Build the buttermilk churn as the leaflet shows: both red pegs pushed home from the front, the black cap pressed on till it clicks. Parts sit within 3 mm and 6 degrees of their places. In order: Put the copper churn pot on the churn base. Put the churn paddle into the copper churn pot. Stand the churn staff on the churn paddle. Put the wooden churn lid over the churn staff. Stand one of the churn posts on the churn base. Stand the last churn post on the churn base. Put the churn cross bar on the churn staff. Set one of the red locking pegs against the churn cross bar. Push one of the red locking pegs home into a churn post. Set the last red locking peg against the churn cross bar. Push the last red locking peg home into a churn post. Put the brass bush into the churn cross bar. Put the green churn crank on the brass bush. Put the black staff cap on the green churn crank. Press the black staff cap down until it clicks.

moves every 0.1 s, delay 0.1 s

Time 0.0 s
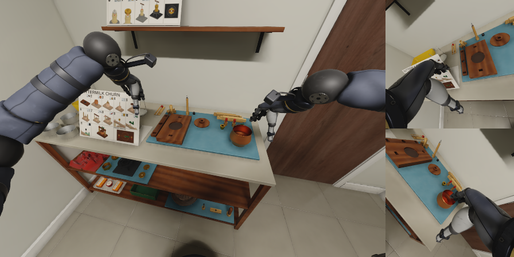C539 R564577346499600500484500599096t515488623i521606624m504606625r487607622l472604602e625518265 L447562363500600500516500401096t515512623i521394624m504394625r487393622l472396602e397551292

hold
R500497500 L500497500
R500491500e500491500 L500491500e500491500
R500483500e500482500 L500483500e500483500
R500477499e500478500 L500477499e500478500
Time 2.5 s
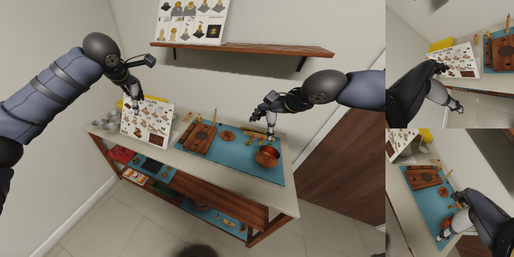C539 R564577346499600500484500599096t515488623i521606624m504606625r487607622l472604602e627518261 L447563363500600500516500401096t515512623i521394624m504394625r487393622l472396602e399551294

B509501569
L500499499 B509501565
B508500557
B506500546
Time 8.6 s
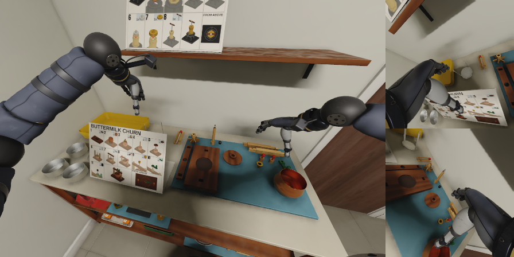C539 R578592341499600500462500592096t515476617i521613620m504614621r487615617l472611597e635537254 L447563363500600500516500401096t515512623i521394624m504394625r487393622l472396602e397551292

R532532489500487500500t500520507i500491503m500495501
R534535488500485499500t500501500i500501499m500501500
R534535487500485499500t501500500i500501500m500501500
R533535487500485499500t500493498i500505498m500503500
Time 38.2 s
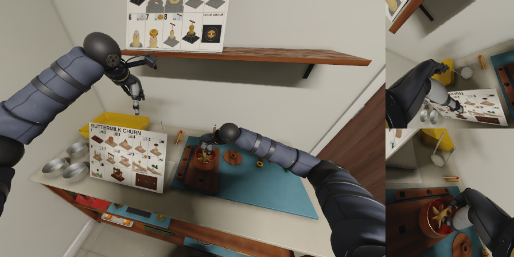C539 R516627359500600500444500583008t515531624i516564625m506545563r490543556l478541551e602590304 L448562363500600500516500401096t515512623i521394624m504394625r487393622l472396602e397551292

R500500500501499501500
R501501500
R501505500500499501500
R500507500
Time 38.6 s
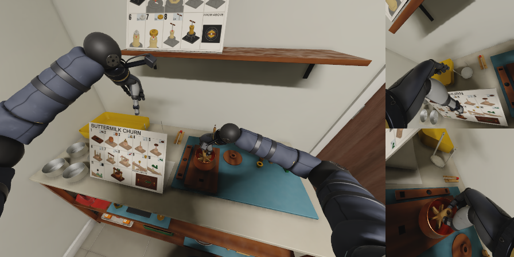C539 R516627359500600500444499583008t515531624i516564625m506545563r490543556l478541551e602590304 L448562363500600500516500401096t515512623i521394624m504394625r487393622l472396602e397551292

R500509500
R500509500
R500509500
R500509500
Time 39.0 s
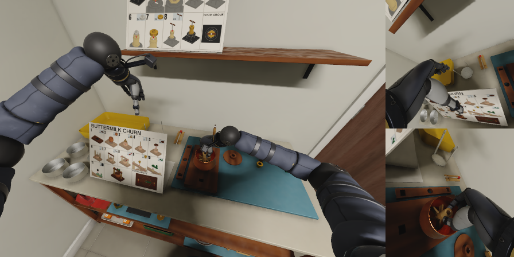C539 R516631359499600500443499582008t515531624i516564625m506545563r490543556l478541551e602592303 L448562363500600500516500401096t515512623i521394624m504394625r487393622l472396602e397551292

R499509499
R499508499
R500508500
R500508500
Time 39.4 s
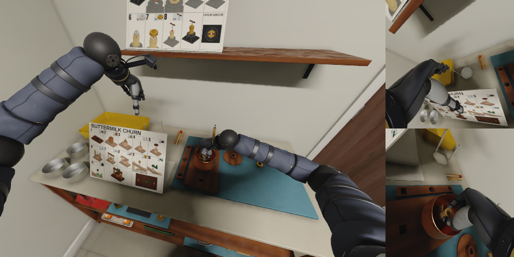C539 R516635359499600500443499582008t515531624i516564625m506545563r490543556l478541551e602593302 L448562363500600500516500401096t515512623i521394624m504394625r487393622l472396602e397551292

R500505500
hold
hold
hold
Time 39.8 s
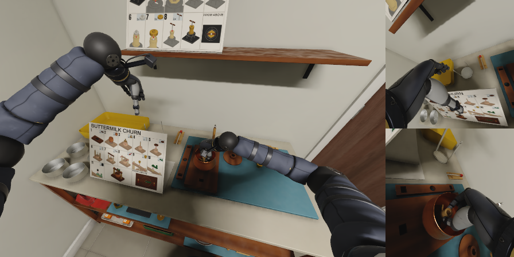C539 R516637359499600500443499582008t515531624i516564625m506545563r490543556l478541551e602594302 L448562363500600500516500401096t515512623i521394624m504394625r487393622l472396602e397551292

Rt501508498i501492498
Rt501500500i500499500
Rt500498500i500501500
Rt500497500i500503500
Rt499497500i500504500
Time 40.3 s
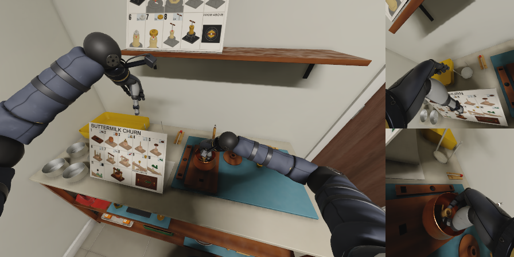C539 R516637359499600500443499582011t516529624i516566625m506545563r490543556l478541551e602594302 L448562363500600500516500401096t515512623i521394624m504394625r487393622l472396602e397551292

Rt500493500i500506500m500499503r500499502l500499501
Rm500499506r500497503l501498505
Rm500499507r500498506l501498505
Rt500498500m500500506r500499504l501498504
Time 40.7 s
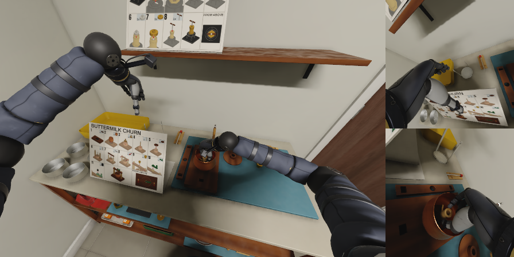C539 R516637359499600500443499582020t515522624i516571625m506544568r490541558l478540554e602594302 L448562363500600500516500401096t515512623i521394624m504394625r487393622l472396602e397551292

Ri499501500m500500505l500500504
Rr500500502
Rr500500502l500500503
Rr500500502
Rr500500502
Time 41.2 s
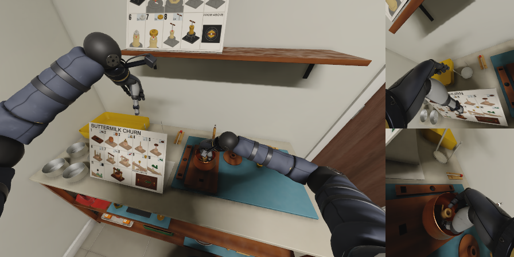C539 R516637359499600500443499582022t515521624i515573625m506543574r490540563l478539559e602594302 L448562363500600500516500401096t515512623i521394624m504394625r487393622l472396602e397551292

R500494500r500500502e502494502
R500483500m500500501r500500502
R502474504500501501500
R505470510499502503500
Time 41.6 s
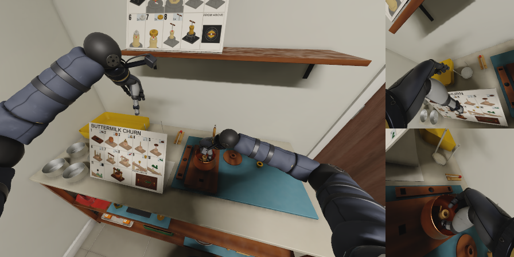C539 R516634359499600500443499582022t515521624i515573625m507543574r490540565l478539560e602592303 L448563363500600500516500401096t515512623i521394624m504394625r487393622l472396602e397551292

R509473522497503506500
R515480535495506509500
R519486543494507511500
R520488546494507512500
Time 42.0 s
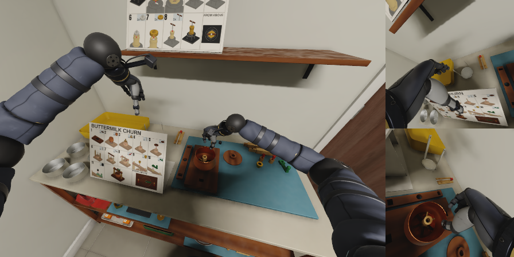C539 R520622371488599495449498586022t515521624i515573625m507543574r490540566l478539560e603588305 L448563364500600500516500401096t515512623i521394624m504394625r487393622l472396602e397551292

R520489547494508512500
R520489546494508512500
R519490545495508512500
R518490543495508511500
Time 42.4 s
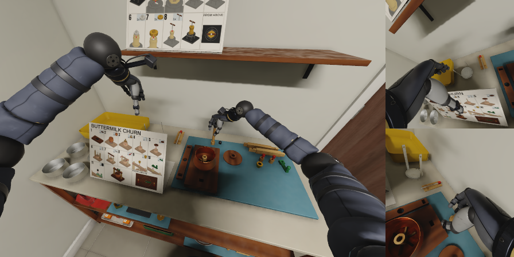C539 R528617391469594488460499592022t515521624i515573625m507543574r490540566l478539560e598586309 L448563363500600500516500401096t515512623i521394624m504394625r487393622l472396602e397551292

R516492536495506509500
R512494527497505507500
R507497517499503504500
R504498507
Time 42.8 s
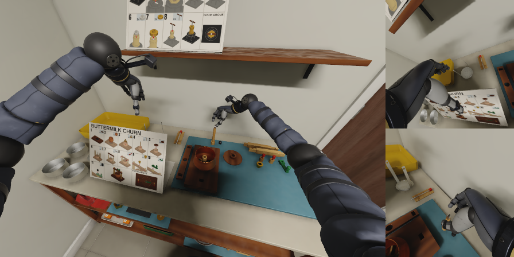C539 R533613405456588485468500595022t515521624i515573625m507543574r490540566l478539560e589583315 L448563363500600500516500401096t515512623i521394624m504394625r487393622l472396602e397551292

R501499501500501500500
hold
hold
R500507500t500503500i500497500
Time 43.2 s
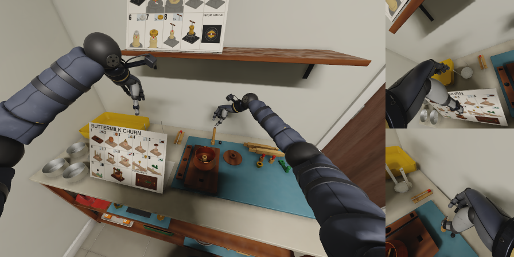C539 R534613407455588485468500595022t515521624i515573625m507543574r490540566l478539560e587582316 L448563363500600500516500401096t515512623i521394624m504394625r487393622l472396602e397551292

R500514499t501513498i502488498m500500498r500500498l501501498
R500517499t500505499i500495499m499500500r500499500l501500500
R501516500t500513497i501487497m500500498r500500498l500501498
R501517500t499495501i499504501m500500501r500500501l500500501
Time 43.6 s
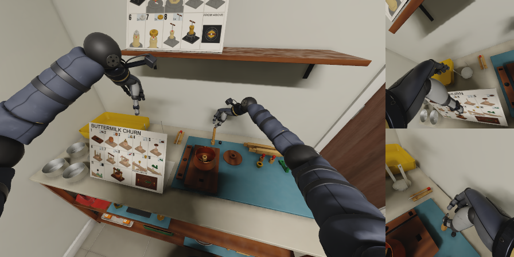C539 R534619406455588485468500595010t516529623i516565624m506543573r490540565l479539559e587584315 L448563363500600500516500401096t515512623i521394624m504394625r487393622l472396602e397551292

R500516500
R500515499
R500514499
R500508500
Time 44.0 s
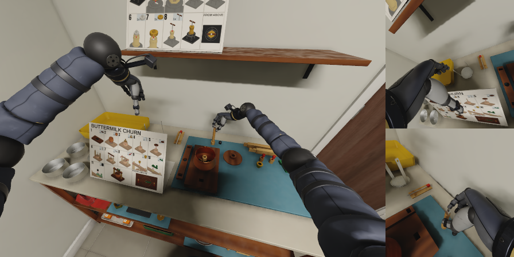C539 R534626406455588485468500595015t515525624i515568625m506543574r490540566l479539560e586587314 L448563363500600500516500401096t515512623i521394624m504394625r487393622l472396602e397551292

R500502500i500501500
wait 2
Rt501505500i500496500
hold
Rt500505500i500496500
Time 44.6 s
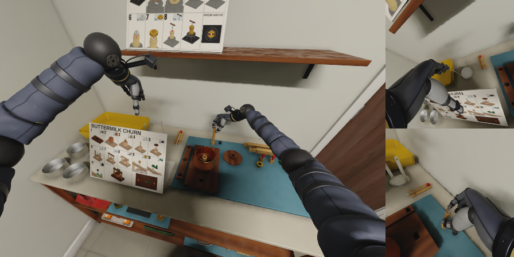C539 R534627406455588485468500595013t515527624i515567625m506543574r490540566l479539560e586588314 L448563363500600500516500401096t515512623i521394624m504394625r487393622l472396602e397551292

Rt500504500i500495500
Rt500504500
Rt500504500i500495500
Rt499504500i500495500
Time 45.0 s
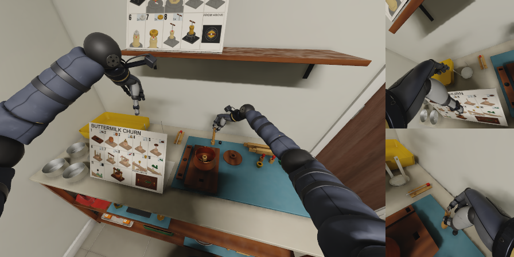C539 R534627406455588485468500595005t515532624i516562625m506543574r490540566l479539560e586588314 L448563363500600500516500401096t515512623i521394624m504394625r487393622l472396602e397551292

Rt499500500i500498500
Rt501506498i501494498m500500499r500500499l500500499
Rt502513495i502488495m500500497r500500497l500500497
Rt502518494i503484494l501500497
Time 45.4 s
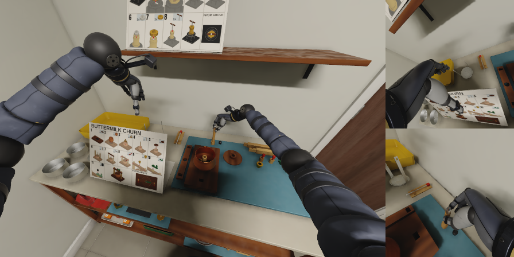C539 R534627406455588485468500595003t515533624i516560625m506543574r490540565l479539559e586588314 L448563363500600500516500401096t515512623i521394624m504394625r487393622l472396602e397551292

Rt502516494m500500497r500500497
R500497500m500500497r500500497l501501498
R500486500m500500497l501500498e504492502
R500473500i502484494m500500497r500500497l500500498e507487503
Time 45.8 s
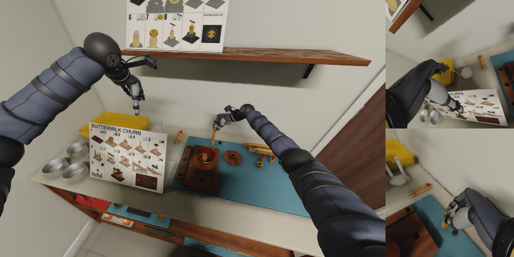C539 R534627406455588485468500595002t515534624i516560625m506544570r490540562l479539556e586588314 L448563363500600500516500401096t515512623i521394624m504394625r487393622l472396602e397551292

R499463497m500500497l500500498e508486503
R497458494m500500497r500501497l500500498e509485501
R495459487e513487499
R492465479m500500497r500501498l500501498e518491494
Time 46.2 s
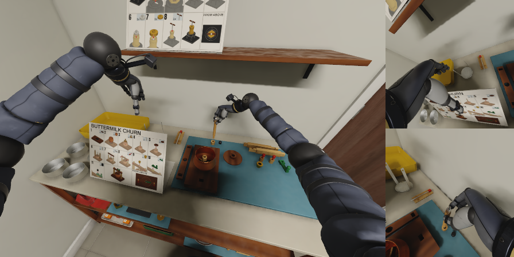C539 R533610405455588485469500595002t515534624i516560625m507544566r490540558l479540553e589582315 L448562363500600500516500401096t515512623i521394624m504394625r487393622l472396602e397551292

R488472469
R485477461
R483482454m500501499r499501499l500501499
R481484451
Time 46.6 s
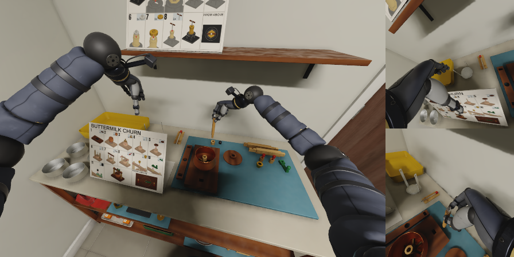C539 R528598390456588486469500595002t515534623i516560625m507544564r490541557l478541552e599580311 L448562363500600500516500401096t515512623i521394624m504394625r487393622l472396602e397551292

R480485451
R481487452r500502499
R483493458
R486501466
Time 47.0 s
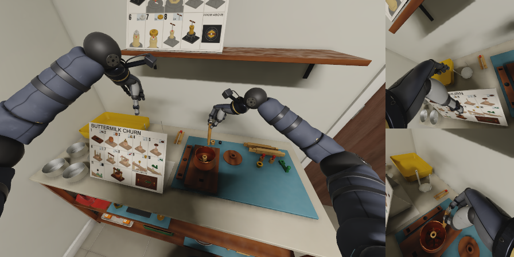C539 R521592371455588486469500595003t515534623i516560625m507545563r490542556l478541551e607580305 L448562363500600500516500401096t515512623i521394624m504394625r487393622l472396602e397551292

R491510477
R495517486
R497521493
R499521498
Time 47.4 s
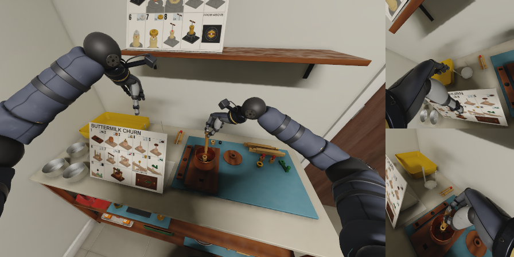C539 R517597359455588485469500595003t515534623i516560625m507545563r490543556l478541551e610582302 L448562363500600500516500401096t515512623i521394624m504394625r487393622l472396602e397551292

R500513500
R500504500
hold
hold
R499500499502500500500
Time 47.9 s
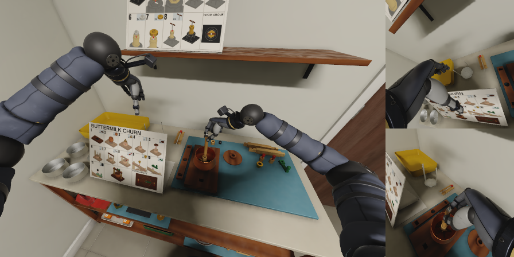C539 R516602359455588485468500595003t515534623i516560625m507545563r490543556l478541551e610584300 L448562363500600500516500401096t515512623i521394624m504394625r487393622l472396602e397551292

R499500499503500500500
R499500499502500500500
hold
hold
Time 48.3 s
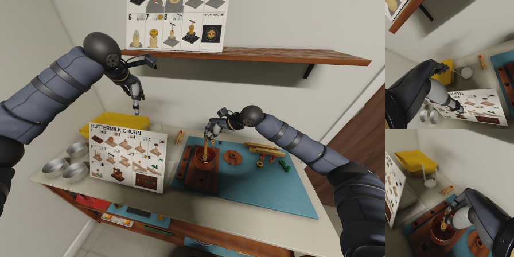C539 R516602359455589487468498595003t515534623i516560625m507545563r490543556l478541551e610585300 L448562363500600500516500401096t515512623i521394624m504394625r487393622l472396602e397551292

hold
R500501500501500501500
R500502500
R501505500
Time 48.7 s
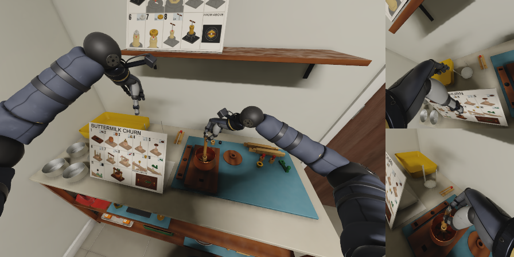C539 R516602359455588488468496595003t515534623i516560625m507545563r490543556l478541551e611585299 L448562363500600500516500401096t515512623i521394624m504394625r487393622l472396602e397551292

R500508500e502500498
R500510500
R500510500
R500511500
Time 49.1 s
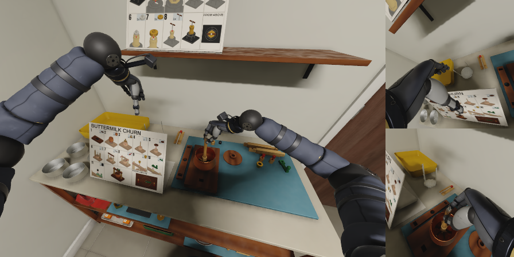C539 R516606359455588488468496595003t515534623i516560625m507545563r490543556l478541551e611585298 L448562363500600500516500401096t515512623i521394624m504394625r487393622l472396602e397551292

R500510500
R500506499
hold
hold
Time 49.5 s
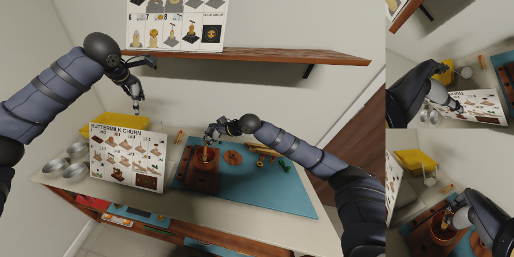C539 R516609359454588488468496595002t516535623i516560625m507545563r490543556l478541551e611587298 L448562363500600500516500401096t515512623i521394624m504394625r487393622l472396602e397551292

hold
Rt501508498i502492497
Rt499500500i500499500
Rt500498500i500501500
Rt500497500i499502500
R500500501t500497500i499504500
Rt500492500i499509500m500500502r500499502l500499501
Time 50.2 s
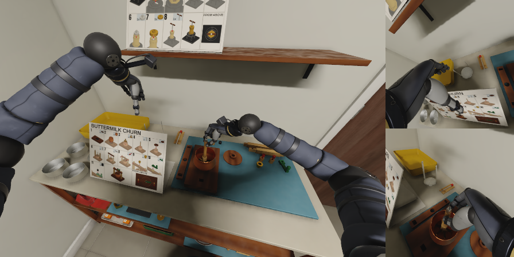C539 R516609359455588488468496595007t515531624i515562625m507545563r490543556l478541551e611587297 L448562363500600500516500401096t515512623i521394624m504394625r487393622l472396602e397551292

R500499500t500484500i500516500m500499505r500496504l501497503
Ri500514500m500499504r500499505l501498505
Rm500499507r500499503
Rt500496500m500500506r500501504
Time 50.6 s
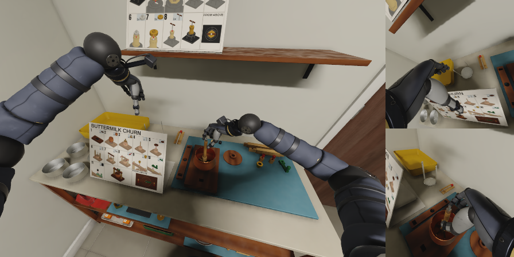C539 R516609359455588488468496595029t515517624i515578625m507544567r490541560l479539555e611587298 L448562363500600500516500401096t515512623i521394624m504394625r487393622l472396602e397551292

Rm499500505r500500503l500501503
Rr500501503l500500504
Rm500500501r500500502l500500502
Rm500500501l500500501
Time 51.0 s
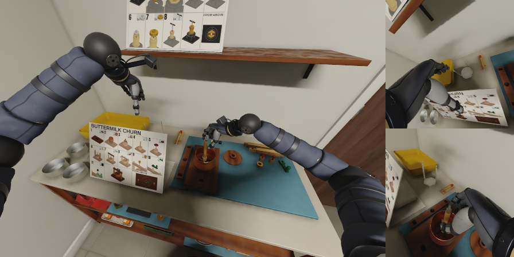C539 R516609359455588488468496595032t515514624i515579625m506543573r490541564l478539558e611587298 L448562363500600500516500401096t515512623i521394624m504394625r487393622l472396602e397551292

Rr500499501
R500499500r500499501l501500501
R502499501
R507499502r500499501
R516507505500502500500
R527520509499503501500
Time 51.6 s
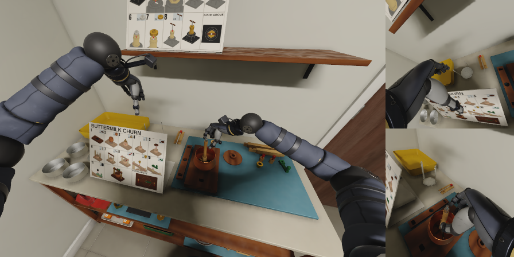C539 R518609360454588489469496595032t515514624i515579625m506543574r490540566l479539560e612586297 L448563363500600500516500401096t515512623i521394624m504394625r487393622l472396602e397551292

R535529512499503501500
R538532513499504501500
R537532513499504500500
R536532513499504500500
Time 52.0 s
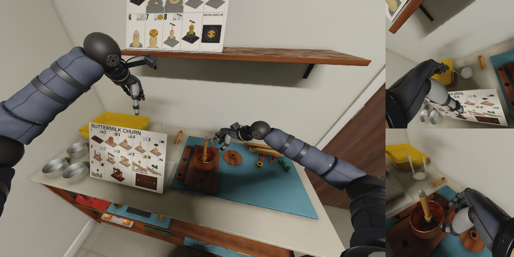C539 R531620365453588490474497596032t515514624i515579625m506543574r490540566l479539560e618587290 L447562363500600500516500401096t515512623i521394624m504394625r487393622l472396602e397551292

R536532512499504501500
R537532512499504501500
R536530513499503500500
R533529512499503500500
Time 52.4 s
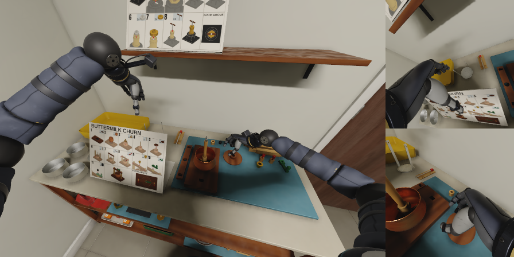C539 R547634371451587491479499598032t515514624i515579625m506543574r490540566l479539560e621588285 L448562363500600500516500401096t515512623i521394624m504394625r487393622l472396602e397551292

R528525510499503500500
R521519507500503500500
R513511504e500500500
R505504502
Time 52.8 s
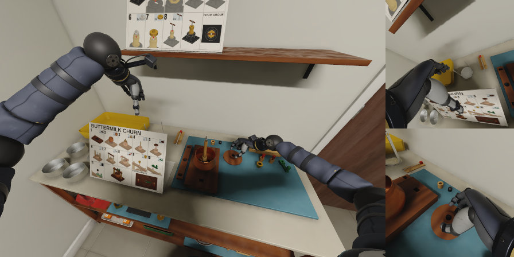C539 R560645375451587492483500599032t515514624i515579625m506543574r490540566l479539560e620591283 L448563363500600500516500401096t515512623i521394624m504394625r487393622l472396602e397551292

hold
hold
hold
R500507500
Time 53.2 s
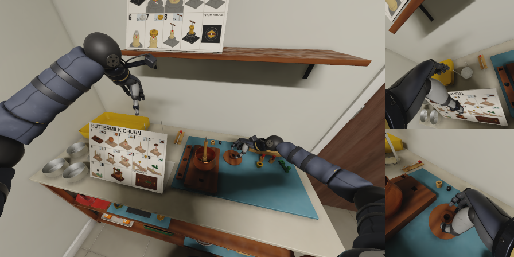C539 R561646376451587492484500599032t515514624i515579625m506543574r490540566l479539560e620590284 L448563363500600500516500401096t515512623i521394624m504394625r487393622l472396602e397551292

R500515500
R499518499499500500500
R499516500
R499510500
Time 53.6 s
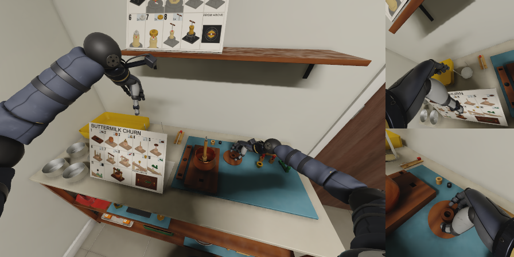C539 R561652376451587492484500599032t515514624i515579625m506543574r490540566l479539560e619593284 L448563363500600500516500401096t515512623i521394624m504394625r487393622l472396602e397551292

hold
hold
Rt500505500i500495500
hold
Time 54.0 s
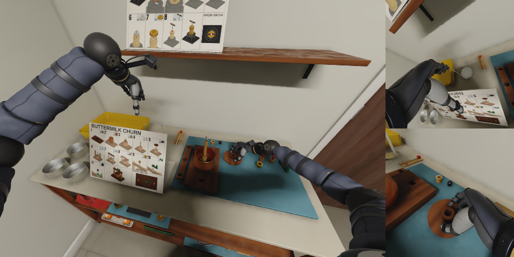C539 R561654376451587492484500599032t515514624i515579625m506543574r490540566l479539560e618594284 L448563364500600500516500401096t515512623i521394624m504394625r487393622l472396602e397551292

hold
Rt500504500i500495500
Ri500495500
Rt500503501i500495500
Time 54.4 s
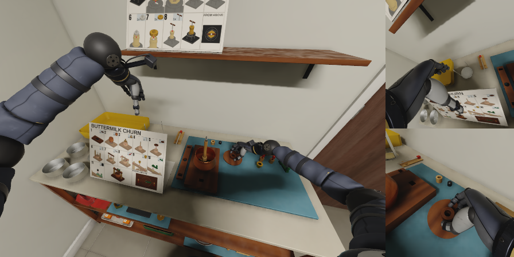C539 R561654376451587492484500599024t516520624i515574626m506543574r490540566l479539560e618594284 L448563364500600500516500401096t515512623i521394624m504394625r487393622l472396602e397551292

Rt500503501i500495500
Rt499504500i499495500
Rt499505500i499495500
Rt499503500i500499500
R500501500t500508498i501491498m500500499r500500499l500500499
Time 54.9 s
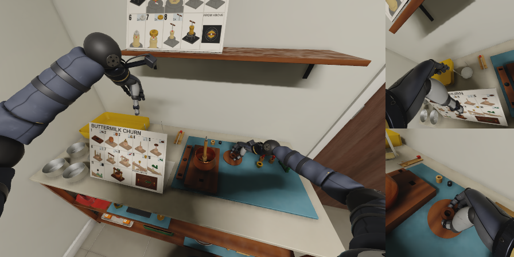C539 R561654376451587492484500599019t515523625i515570626m506543574r490540566l479539560e618594284 L448563364500600500516500401096t515512623i521394624m504394625r487393622l472396602e397551292

Rt501516495i502483495m500500497r500500497l500500497
Rt502522493i503478493
Rt501515496i502485496m500500497r500500497l501500497
Rt501517496i502483496m500500497r500500497l501501498
Rt501515497i502485496m500500497r500500497l501501498
R500494500t500509498i501491498m500500497r500500497l500500498
R500482500m500500497r500500497l500500498
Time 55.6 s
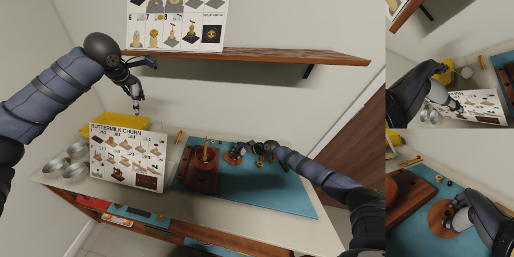C539 R561654376451587492484500599017t516524624i515568625m506543568r490540561l479540555e618594284 L448563364500600500516500401096t515512623i521394624m504394625r487393622l472396602e397551292

R500468501m500500497l500500498
R500458500t501510498m500500497r500501498l500501498
R500453499t501512497i501488497
R500453500t502515497i502486496m500501498l500501499
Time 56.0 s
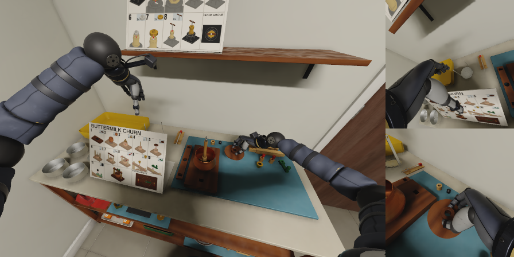C539 R561639376451587492484500599017t515524624i515569625m506543565r491540558l479541552e621589284 L448563363500600500516500401096t515512623i521394624m504394625r487393622l472396602e397551292

R500453500t501517496i502484495r499501499l500501499
R499454500t502519495i503482495m500501499
R497455499t502521494i503481494r499501499
R493457497500498500500t502522494i503480494r500502499e502486505
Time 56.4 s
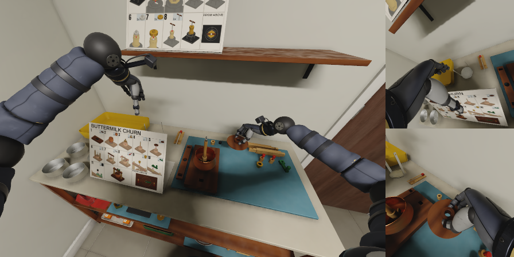C539 R560619376451587492484500599017t515524624i515568625m506545563r490541557l478542551e624582284 L448563363500600500516500401096t515512623i521394624m504394625r487393622l472396602e397551292

R486461495500497500500e500488507
R478465493500495500500
R470468490500493501500
R462472488500492501500
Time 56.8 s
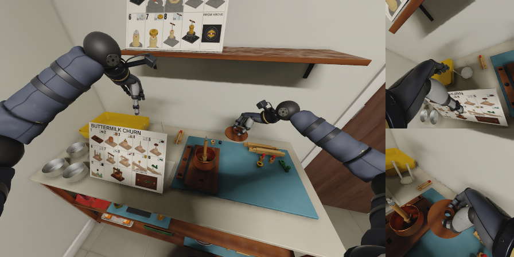C539 R553602373452587489478500598017t515524624i515568625m506545563r490543556l478542551e624577287 L448562363500600500516500401096t515512623i521394624m504394625r487393622l472396602e397551292

R458475486500491500500
R456476485500490500500
R455476485500490500500
R456476485500491500500
